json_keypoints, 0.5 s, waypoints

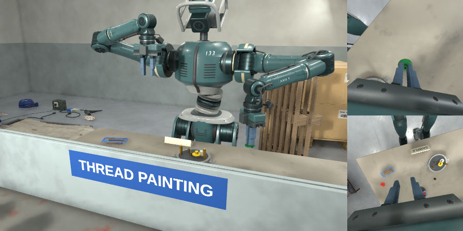R 326 -153 331, 0 -1 -100, 0 100 -1, 30. L 357 297 96, 0 1 -100, 80 60 0, 11. Base. Camera 1386 419 492, -88 -38 -28, -39 92 0
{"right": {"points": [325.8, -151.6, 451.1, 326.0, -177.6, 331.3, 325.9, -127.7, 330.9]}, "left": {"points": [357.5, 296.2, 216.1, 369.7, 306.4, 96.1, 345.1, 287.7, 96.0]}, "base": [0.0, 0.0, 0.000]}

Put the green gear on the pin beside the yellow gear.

{"right": {"points": [326.2, -152.1, 450.7, 326.4, -177.9, 330.9, 326.3, -128.0, 330.5]}, "left": {"points": [386.7, 131.5, 222.4, 396.9, 132.9, 102.4, 376.9, 131.7, 102.4]}, "base": [-0.1, -0.1, 0.000]}
